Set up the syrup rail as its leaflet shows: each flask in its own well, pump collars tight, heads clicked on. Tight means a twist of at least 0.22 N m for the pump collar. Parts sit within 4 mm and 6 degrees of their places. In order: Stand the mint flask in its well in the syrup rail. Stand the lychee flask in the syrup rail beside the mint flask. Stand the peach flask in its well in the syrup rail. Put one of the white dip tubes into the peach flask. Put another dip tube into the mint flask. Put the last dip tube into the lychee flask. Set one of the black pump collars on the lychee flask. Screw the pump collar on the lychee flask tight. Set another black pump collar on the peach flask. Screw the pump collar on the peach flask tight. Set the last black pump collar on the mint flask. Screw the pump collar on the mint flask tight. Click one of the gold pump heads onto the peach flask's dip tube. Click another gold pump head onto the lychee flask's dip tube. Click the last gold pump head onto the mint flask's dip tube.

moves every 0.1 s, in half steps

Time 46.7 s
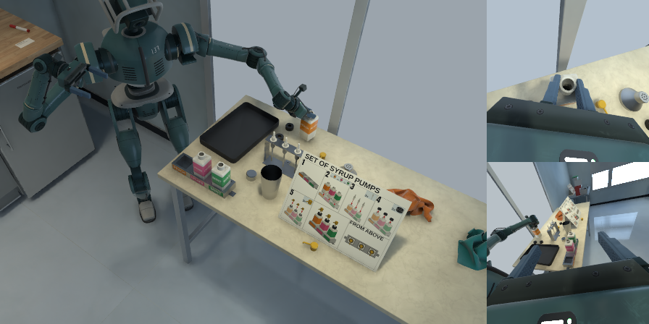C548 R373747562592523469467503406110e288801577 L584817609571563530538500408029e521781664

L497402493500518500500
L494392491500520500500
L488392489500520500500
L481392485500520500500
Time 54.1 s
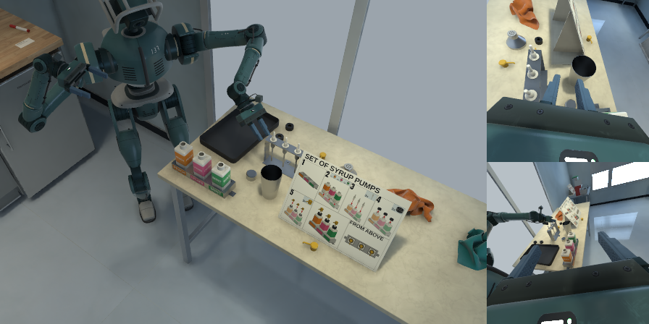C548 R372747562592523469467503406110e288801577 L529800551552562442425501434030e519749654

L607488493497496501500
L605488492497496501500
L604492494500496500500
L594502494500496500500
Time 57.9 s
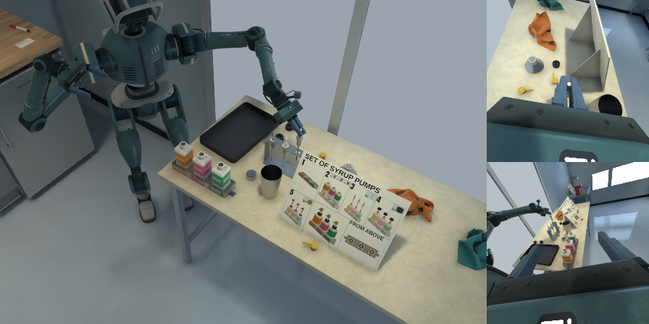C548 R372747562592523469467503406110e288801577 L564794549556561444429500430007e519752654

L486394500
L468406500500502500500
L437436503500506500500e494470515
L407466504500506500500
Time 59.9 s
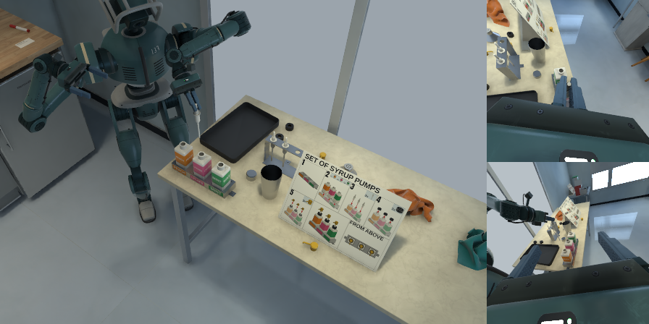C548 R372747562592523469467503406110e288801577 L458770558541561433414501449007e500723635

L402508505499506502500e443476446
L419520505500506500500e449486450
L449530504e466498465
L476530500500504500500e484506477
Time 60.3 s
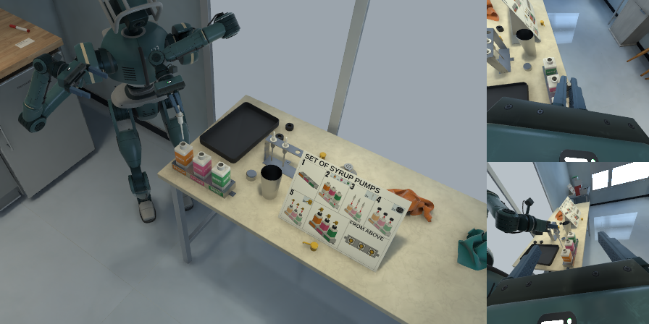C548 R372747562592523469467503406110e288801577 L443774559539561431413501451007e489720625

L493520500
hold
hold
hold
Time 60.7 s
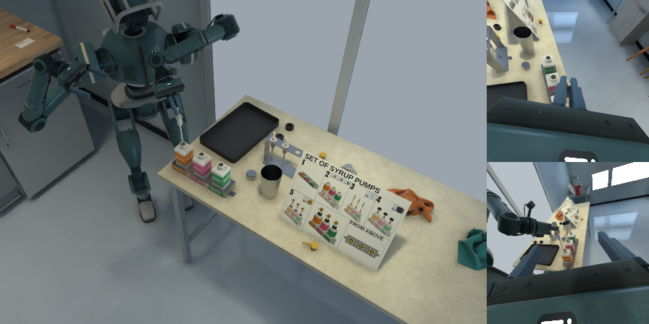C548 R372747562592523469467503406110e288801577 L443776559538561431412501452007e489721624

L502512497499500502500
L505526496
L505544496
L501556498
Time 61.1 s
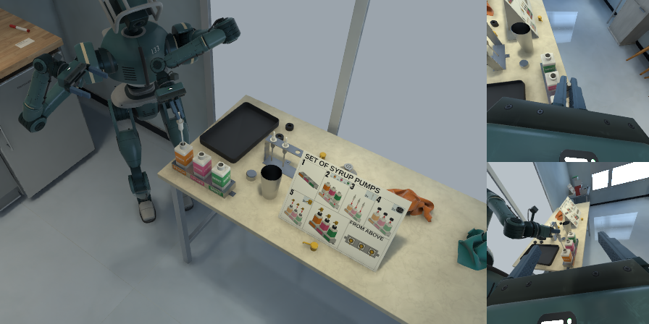C548 R372747562592523469467503406110e288801577 L444781558538561430412500452007e489723622

L500572500e493528471
L500582500e491532467
L500574500
L500560500
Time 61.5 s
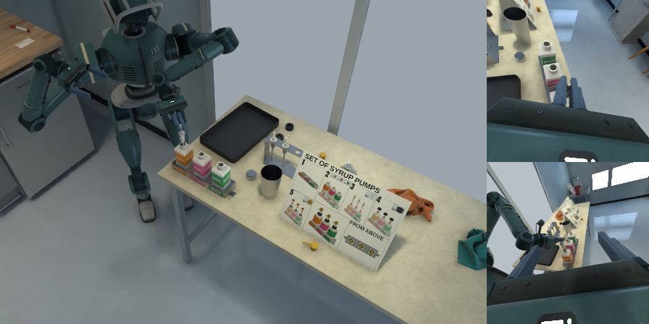C548 R372747562592523469467503406110e288801576 L444799558538561430412500452007e488730615

L499550502
L499544502
L502542501
L502538501e491518484
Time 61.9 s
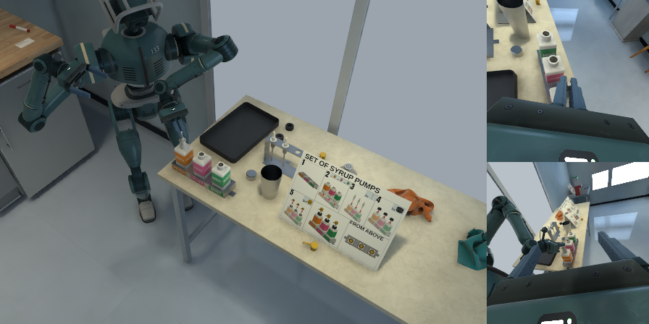C548 R372747562592523469467503406110e288801576 L443807558538561430412500452007e487736611

L500534500
L500528500
L500518500
hold
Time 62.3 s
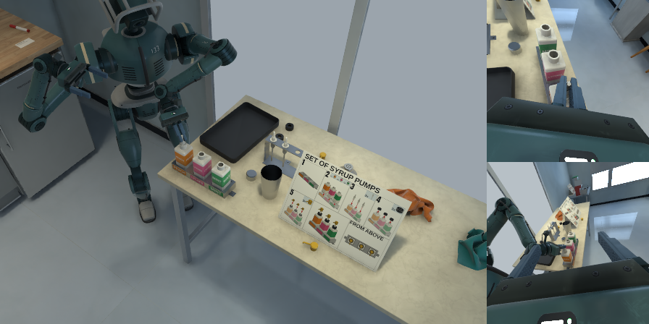C548 R372747562592523469467503406110e288801577 L444812558538561430412500452007e486739608

hold
hold
L500502500502500501519
L500498500
L500480500
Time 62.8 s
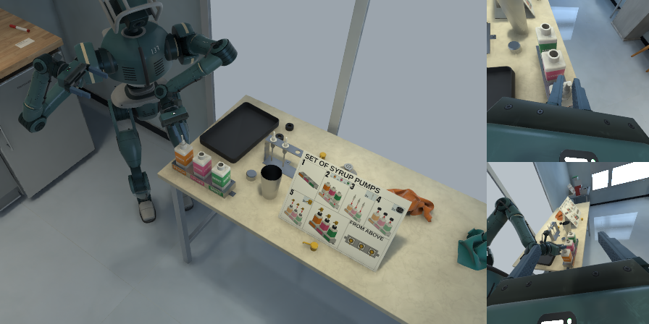C548 R372747562592523469467503406110e288801577 L444812558537562431412500452022e486739609

L503458499500498500500
L514442497500494500500
L532438493500490500500e517462536
L560450488500484500500
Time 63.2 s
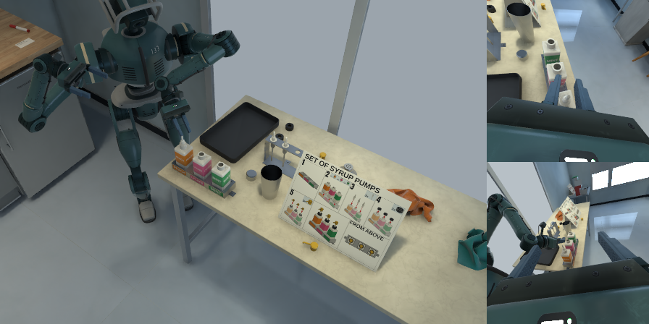C548 R372747562592523469467503406110e288801577 L448800557541561433415500448026e489733614

L580466482500480500500
L594480480500478500500
L592486479500480500500
L582492483500482500500e527502528
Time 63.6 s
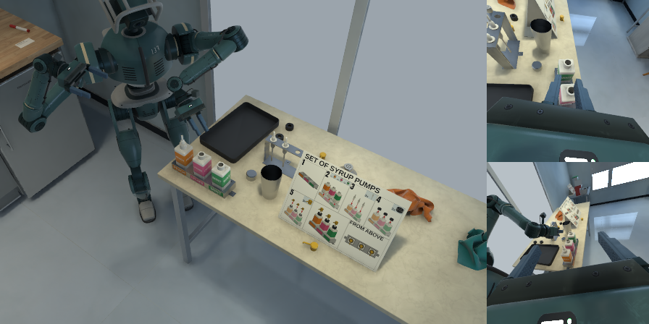C548 R372747562592523469467503406110e288801577 L467796552551562440424500435026e497733622

L568494486500484500500e517500521
L548494490500488500500
L533496494
L517498497498496499500
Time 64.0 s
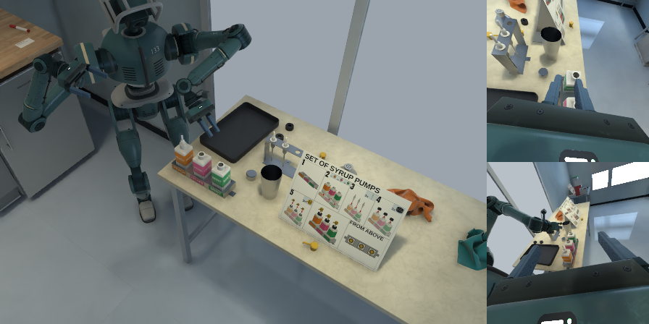C548 R372747562592523469467503406110e288801576 L477795550555562444429499430026e500733626

L506500499
L500500500501500498500
L500500500
hold
hold
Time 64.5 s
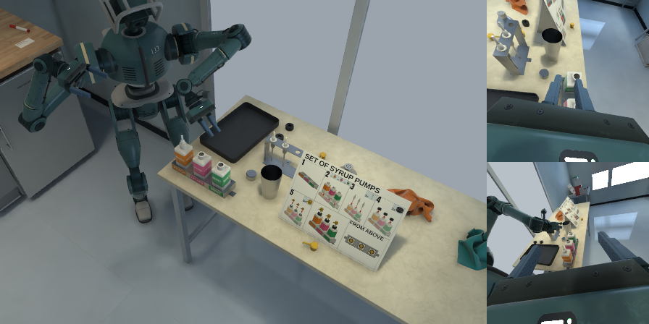C548 R372747562592523469467503406110e288801576 L477795550556561444429500430026e500733626

B499495501
B498487502
B497478502
B497473503
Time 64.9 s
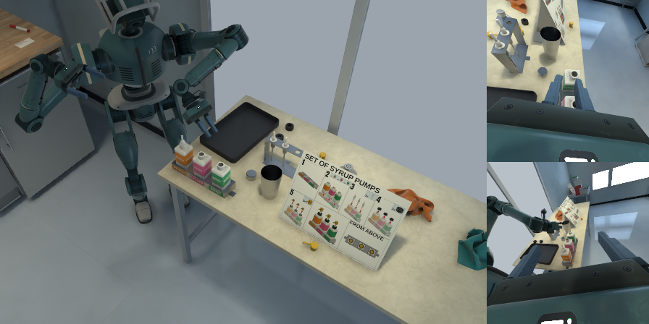C548 R368747561592523469468503405110e284801575 L473795549556561444429500429026e496733625

B497473503
B497477503
B497484502
B499492501
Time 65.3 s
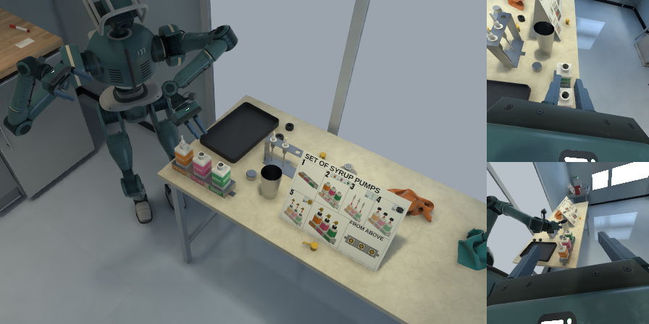C548 R359747558593523470469503405110e275801571 L464795547556561445430500429026e486733623

hold
hold
hold
hold
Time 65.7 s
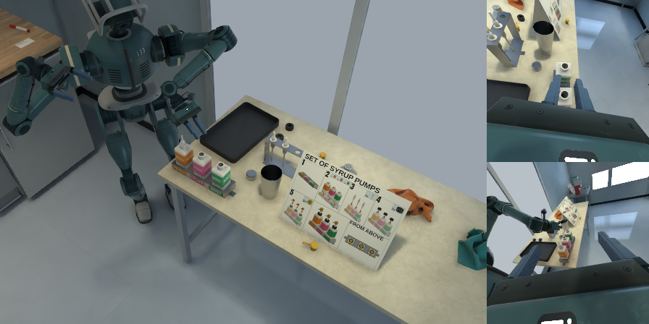C548 R359747558593523470469503405110e274801571 L464795547556561445430500429026e486733623

hold
hold
L518500503500500500504
L540500506
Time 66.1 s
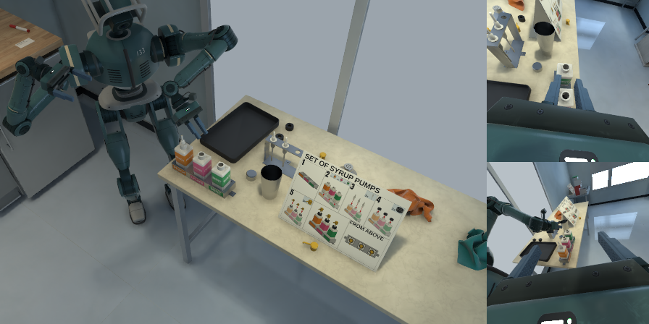C548 R359747558593523470469503405110e274801571 L466795547556561445430500429026e487733624

L563502508
L578502511500502500500
L591502513e540514568
L600504514500502500500e542528572
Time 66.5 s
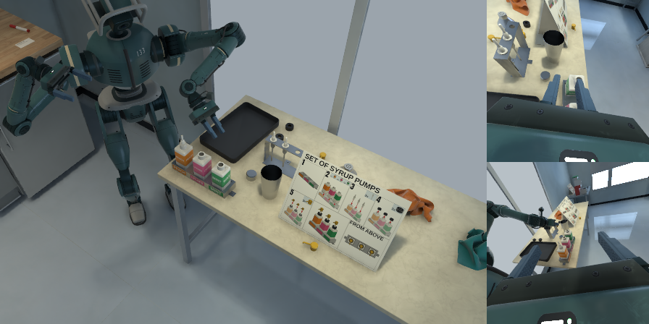C548 R359747558593523470469503405110e274801571 L484795550556561444429500429030e495736635

L601502513500502500500e544542573
L603504514e536540567
L603502514500502500500e528540564
L602504516e523542561
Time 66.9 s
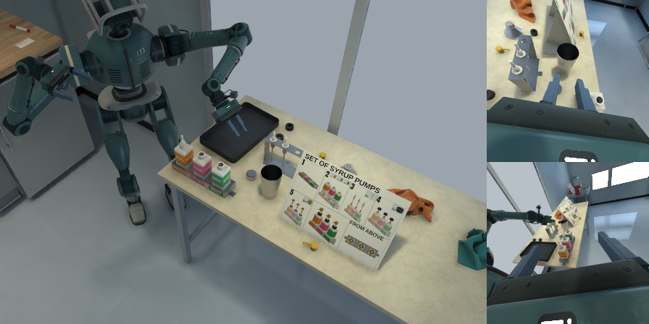C548 R359747558593523470469503405110e274801571 L506796552555562443428500431030e503745650

L602502516e516532550
L603502514500502500500
L601502513
L603502514
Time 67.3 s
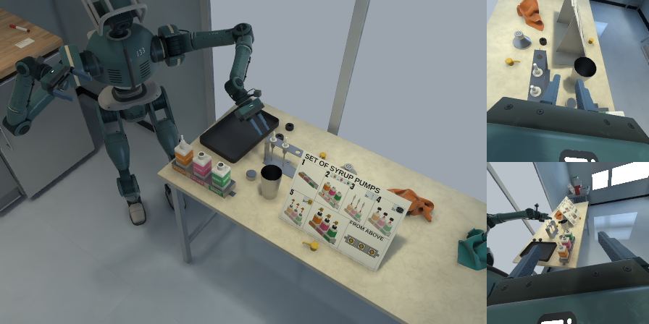C548 R359747558593523470469503405110e274801571 L528796555554562443427500431030e505751659

L600504514
L597508515500502500500
L585518511
L567526508
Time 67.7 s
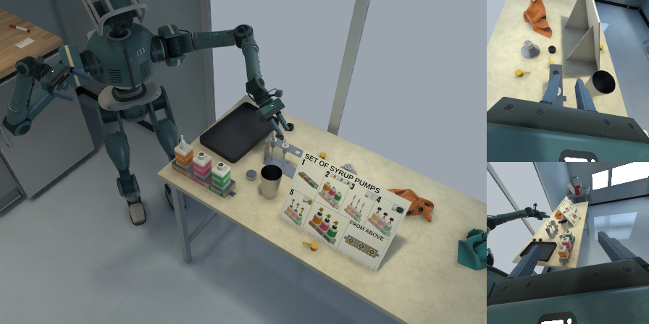C548 R359747558593523470469503405110e274801571 L548799557553562443427500432030e506754662

L540532506
L517528504
L504518501
L500506500
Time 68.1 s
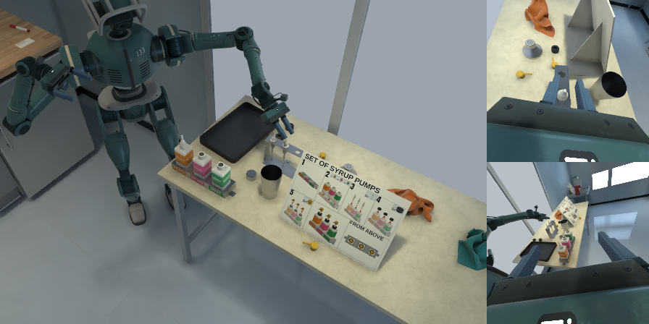C548 R359747558593523470469503405110e274801571 L552804557554562443427500432030e506756662

hold
hold
L499522502500502500500
L499544502
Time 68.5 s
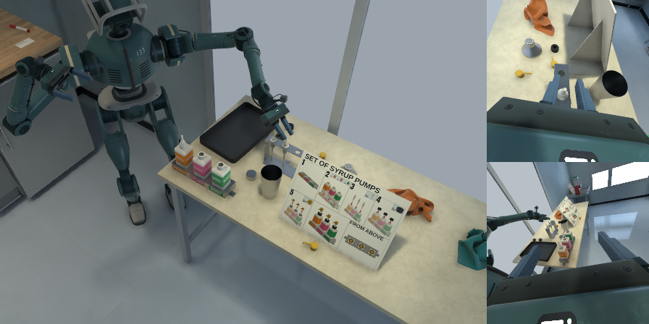C548 R359747558593523470469503405110e274801571 L551807558553562442426500432030e507757662

L500550503
L500540500
L498524499
hold
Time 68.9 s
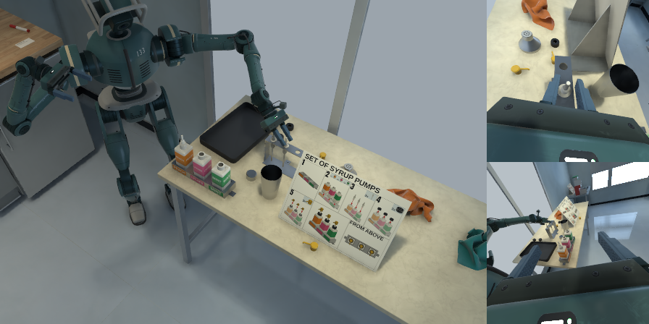C548 R359747558593523470469503405110e274801571 L551814558553562442426500433030e507760660

hold
L500498500500500500476
hold
hold
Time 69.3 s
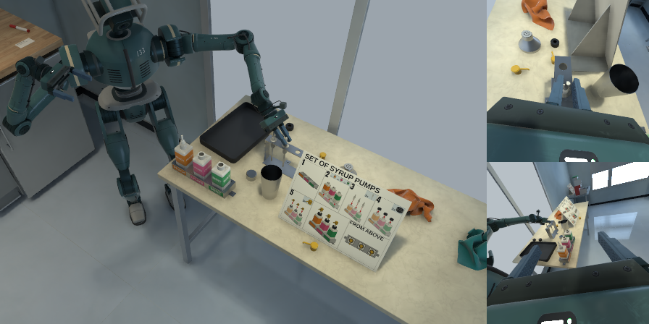C548 R359747558593523470469503405110e274801571 L551814558553562442426500433013e507760660

hold
hold
hold
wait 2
L500478500
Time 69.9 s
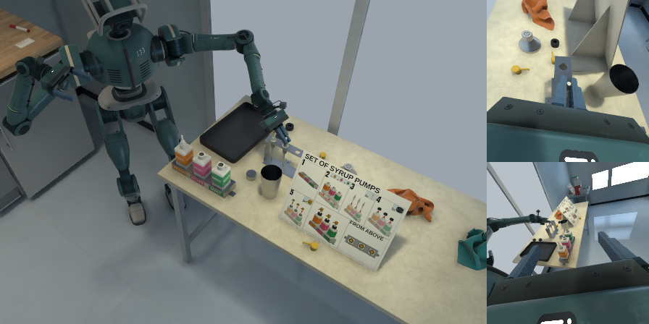C548 R359747558593523470469503405110e274801571 L551814558553562442426500433007e507760660

L500452500
L500424500
L500406500e496472512
L500396500499500502500e496470509
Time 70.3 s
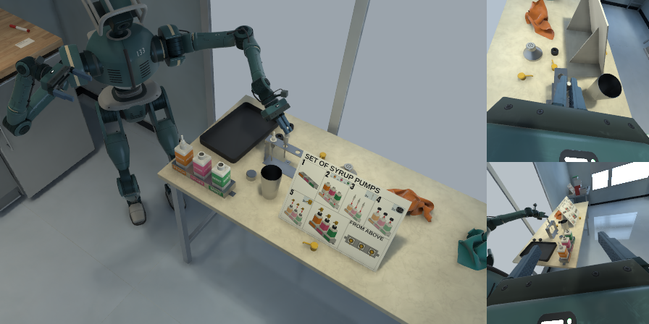C548 R359747558593523470469503405110e274801571 L551796558553562442426500433007e506756663

L497392498e495468504
L487396494500502500500
L472404485500504500500
L441434473500508500500
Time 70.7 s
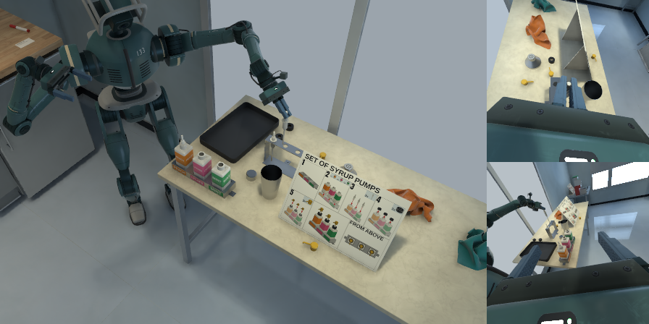C548 R359747558593523470469503405110e274801571 L547775556552562441425500434007e505750663

L414462462500510500500
L402482455500510500500e492476473
L399490453500510500500e490474469
L396494453500510500500e489476463
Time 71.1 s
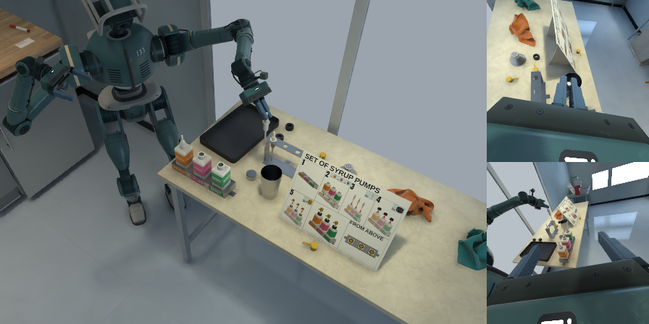C548 R359747558593523470469503405110e274801571 L528772548547562437420500440007e504745657

L397494454500510500500e487478459
L397494454500512500500e485476455
L397494454500512500500
L397494454500510500500
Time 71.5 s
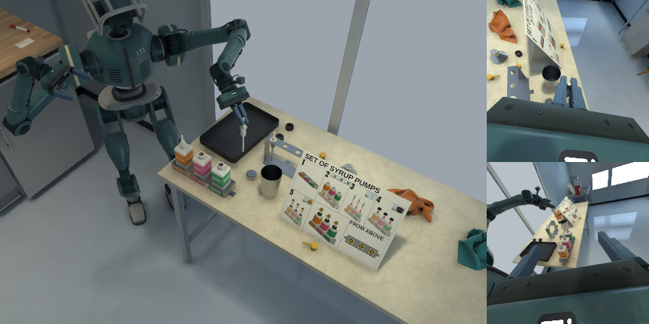C548 R359747558593523470469503405110e274801571 L503770537542562433415500447007e501740648

L399496456500510500500
L408506460502510501500e476482451
L424518466502510501500e478488458
L452526478500508500500
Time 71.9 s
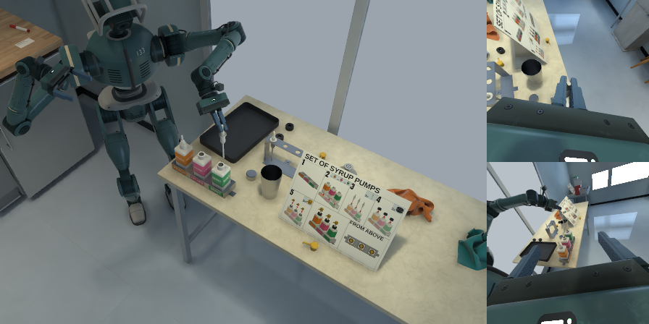C548 R359747558593523470469503405110e274801571 L485772530537562431412500453007e495736637

L477530491
L494520498
hold
hold
hold
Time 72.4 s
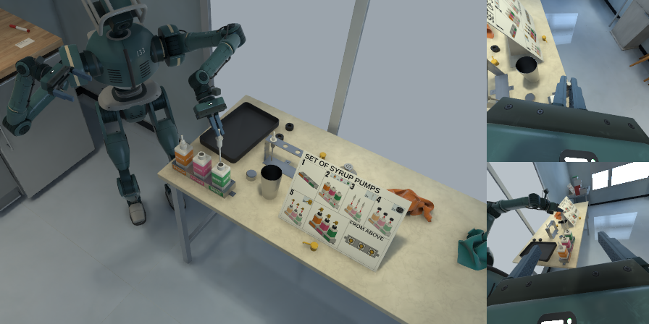C548 R359747558593523470469503405110e274801571 L483776529536562431411500454007e495737635

hold
hold
hold
L503500500
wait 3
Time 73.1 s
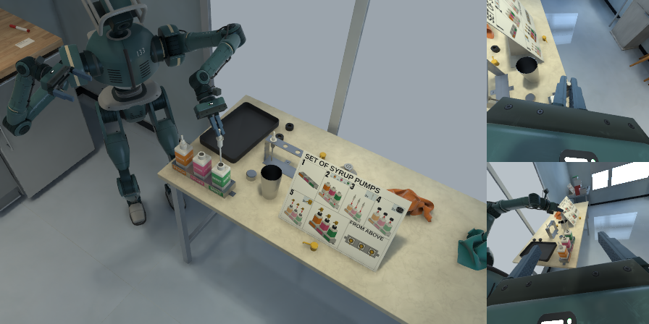C548 R359747558593523470469503405110e274801571 L483776529536562431411500454007e495738635

L500512500
L500526500
L503544500
L500558500
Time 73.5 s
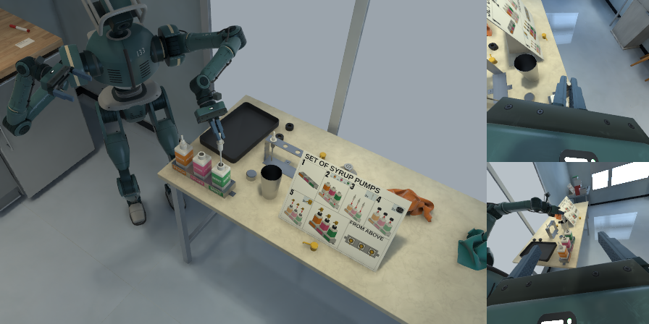C548 R359747558593523470469503405110e274801571 L484782529536562431411500454007e496740635

L500574500e506526492
L500582500e505528489
L500572500e505528489
L499558502e504526491
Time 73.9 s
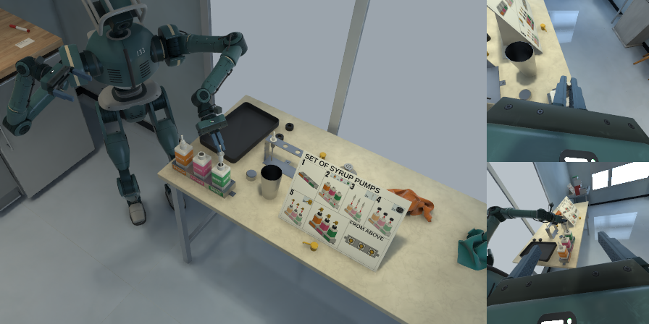C548 R359747558593523470469503405110e274801571 L484797529536562431411500454007e497746633

L500548500e503522492
L500544500e502518494
L500540500
L500538500
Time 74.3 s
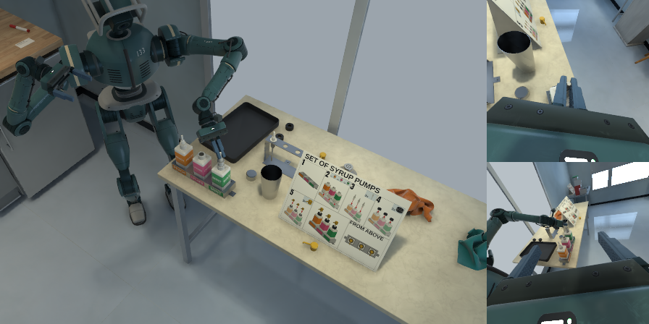C548 R359747558593523470469503405110e274801571 L484807529536562431411500454007e497750631

L500534500
L500528500
L499516502
hold
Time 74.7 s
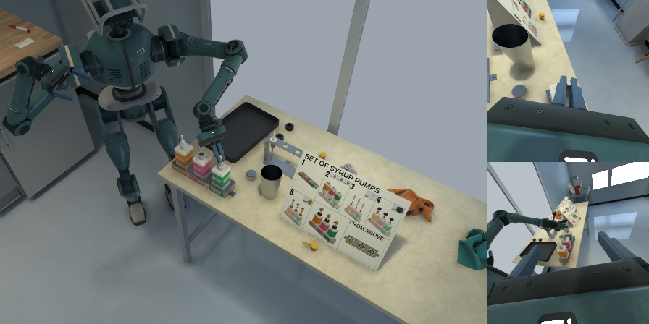C548 R359747558593523470469503405110e274801571 L484812529536562430411500454007e498753630

hold
hold
L500502500500500500519
L499496502
L499474502
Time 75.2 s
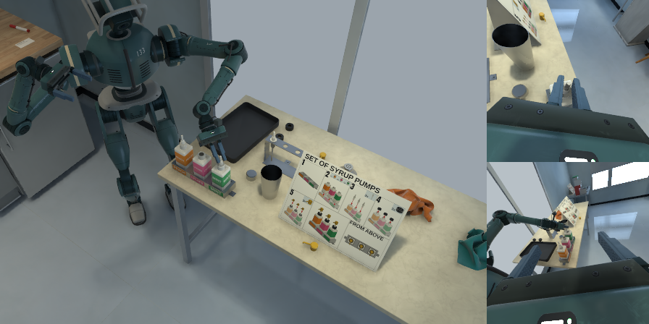C548 R359747558593523470469503405110e274801571 L483811529536562430411500454021e498753630

L503450502e499470512
L526436516500492500500
L550440533502484501504
L573458549502482501500
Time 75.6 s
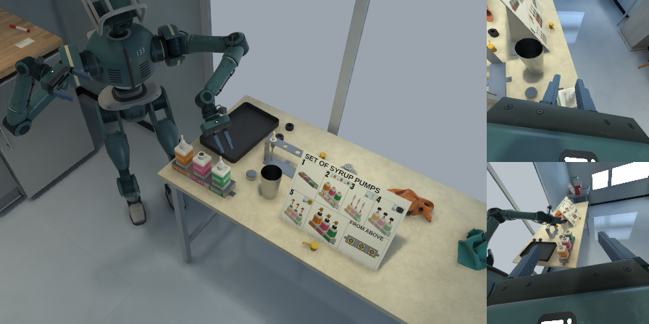C548 R359747558593523470469503405110e274801571 L491799534541562433415500447030e499748635

L589480561502480501500e521498564
L596494565502478501500e522506569
L598496566502478501500e519510567
L596496568502478501500e515512565
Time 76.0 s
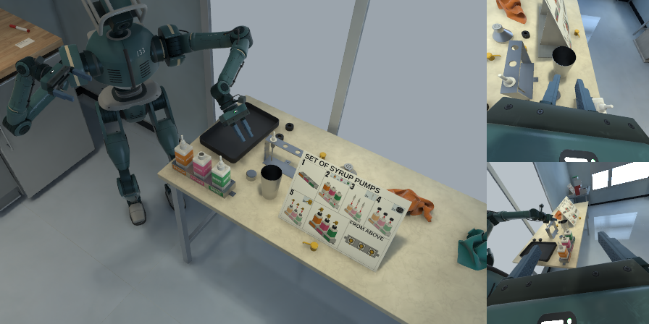C548 R359747558593523470469503405110e274801571 L511797547550563441424499435030e504749650

L595498567500478500500e512514560
L595500567500478500500e508514557
L594502564502480501500
L586510558502480501500
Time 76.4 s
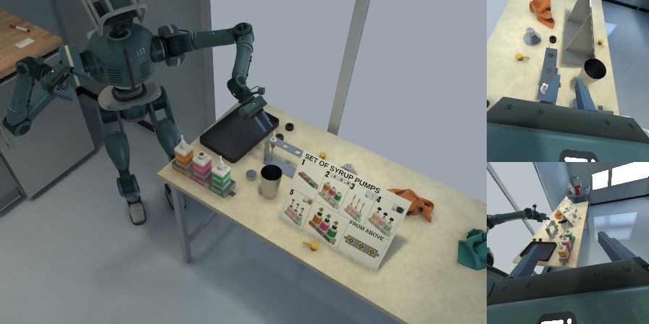C548 R359747558593523470469503405110e274801571 L532797561558564450435499424030e506752662

L569522548503482500500
L542530530501488498500
L520532514500492500500
L507520505
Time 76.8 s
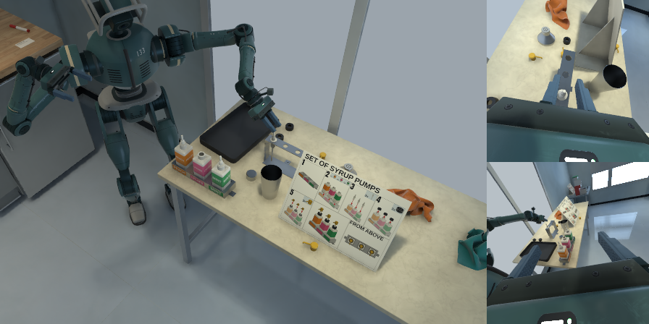C548 R359747558593523470469503405110e274801571 L540803567562565455442500419030e506755666

hold
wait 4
L497502500
hold
L498500499
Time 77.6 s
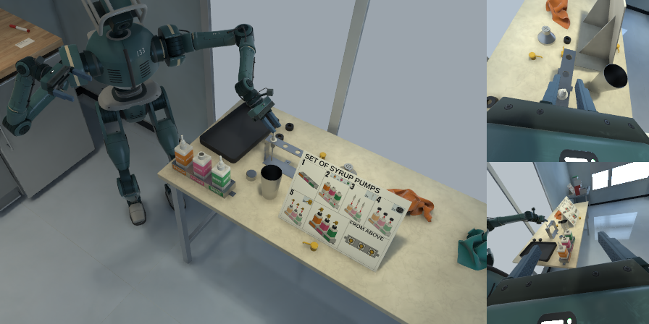C548 R359747558593523470469503405110e274801571 L540803567562564455442500419030e506756666

hold
hold
L499524502
L499546502501500498500
